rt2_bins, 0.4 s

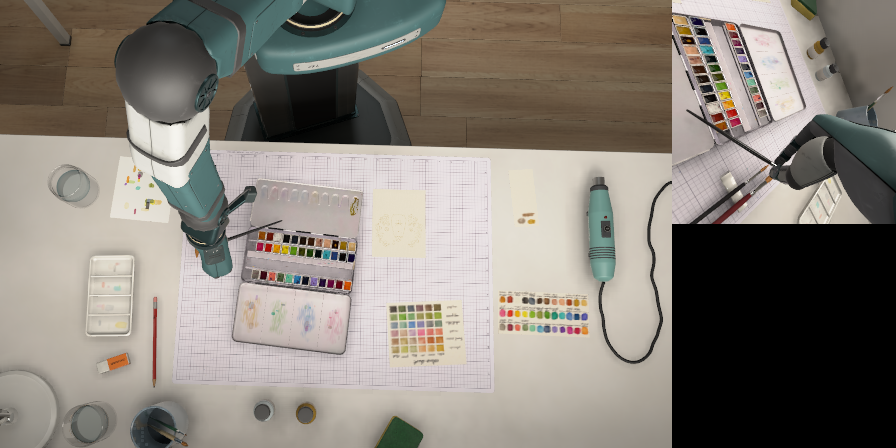R 331 -287 835, -42 -19 -89, 91 -9 -41, 0, tips 15 38 124, 16 54 126, 6 44 73. Camera 573 -121 2021, -18 6 -98, 29 96 0

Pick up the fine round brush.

0 133 125 128 130 104 77 255 128 128 128 128 128 128 128 128 128
